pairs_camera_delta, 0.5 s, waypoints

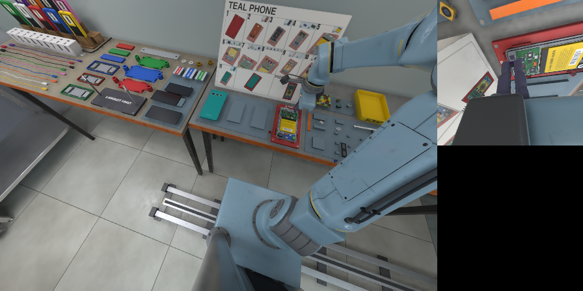R 319 -160 585, 0 46 89, -30 85 -44, 7. Base. Camera 1309, 0 -46 -89

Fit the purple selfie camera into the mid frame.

position x=+0 y=+5 z=+8 grip=-7 | base forward=+0 left=+0 turn_left=+0.0
